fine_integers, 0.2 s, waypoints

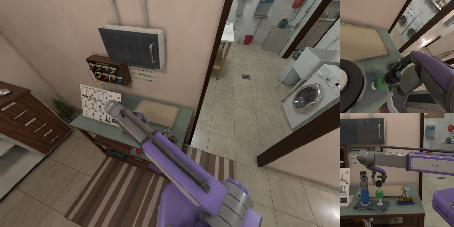R 502 424 202, 0 0 -100, 31 -95 0, 45, tips 15 17 122, 24 77 123, 6 76 122, -8 29 70, -18 31 62. Base. Head 4 49. Camera 33 178 863, 65 4 -76, 7 -100 0
50151,42364,20158,-31036,-4873,69,4478,1531,1670,12216,2368,7674,12292,595,7621,12232,-825,2893,7045,-1752,3109,6164,0,0,0,679,8558

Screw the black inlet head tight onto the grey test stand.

50197,42359,20200,-30505,-7562,82,4461,1509,1644,12218,2364,7641,12291,592,7691,12311,-826,2993,7345,-1752,3109,6564,-7,-15,0,671,8560
